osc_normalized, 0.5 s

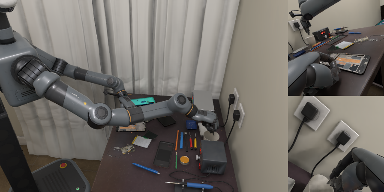R 673 -659 853, 23 -29 -93, 57 -74 37, 0, tips 16 41 124, 24 51 125, 6 44 67, -13 41 60. L 475 -233 732, -28 -29 -92, -25 94 -22, 0, tips 36 -78 95, 29 -110 121, 6 -40 65, -13 -37 59. Camera -87 -1131 1620, 50 66 -57, 79 -61 0

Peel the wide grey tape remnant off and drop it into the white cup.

[-0.009, 0.065, -0.029, 0.000, 0.000, 0.000, 1.00, -0.008, -0.050, 0.011, 0.009, 0.056, 0.014, 0.000, 0.000, 0.000, 0.000, 0.000, 0.000, 0.000, 0.000, 0.000, 0.000, 0.000, 0.000, 1.00, 0.000, 0.000, 0.000, 0.000, 0.000, 0.000, 0.000, 0.000, 0.000, 0.000, 0.000, 0.000]
